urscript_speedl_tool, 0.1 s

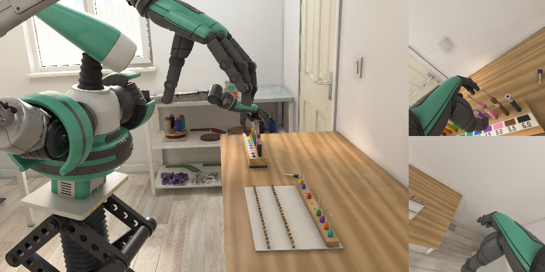R -2 87 507, 0 100 0, 97 0 -23, 96, tips 15 -12 123, 21 106 124, 4 106 125, -13 107 122, -28 104 102. L 190 389 1402, 31 95 4, -94 31 -14, 65, tips 15 -7 124, 24 -87 125, 6 -86 125, -10 -40 66, -22 -39 59. Base. Camera 522, -1 28 96, 100 5 0

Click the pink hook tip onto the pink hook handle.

speedl(in_tool([0.000, 0.000, 0.000, 0.00, 0.00, 0.00]), a=5) # right
rq_move(0) # right
set_thumb([0.000, 0.000, 0.000]) # right
set_index([0.000, 0.000, 0.000]) # right
set_middle([0.000, 0.000, 0.000]) # right
set_ring([0.000, 0.000, 0.000]) # right
set_little([0.000, 0.000, 0.000]) # right
speedl(in_tool([0.001, -0.015, 0.022, 0.00, 0.00, 0.00]), a=5) # left
rq_move(84) # left
set_thumb([0.000, 0.000, 0.000]) # left
set_index([0.000, 0.000, 0.000]) # left
set_middle([0.000, 0.000, 0.000]) # left
set_ring([0.000, 0.000, 0.000]) # left
set_little([0.000, 0.000, 0.000]) # left
set_base([0.000, 0.000, 0.00])
